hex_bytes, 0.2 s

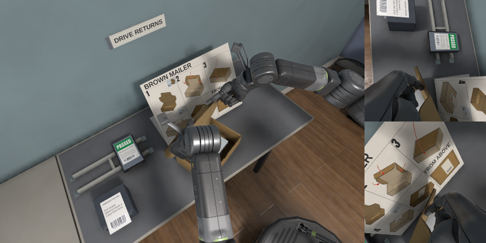R 62 596 492, -81 55 -22, 31 71 64, 48, tips 17 2 126, 15 85 126, 6 44 66, -10 41 58, -21 41 53. L -47 598 361, 8 55 83, 58 -70 41, 60, tips 16 5 124, 14 -97 126, 6 -43 74, -10 -40 66, -22 -39 60. Base. Camera 1644, -7 82 56, 100 8 0

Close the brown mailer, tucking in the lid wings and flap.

7788958677D879E6E07588057FA7F17F68337FF8008008007F480680B80080080077975D85882E7929166368008008008047F2800800800800800800800800800800800800800
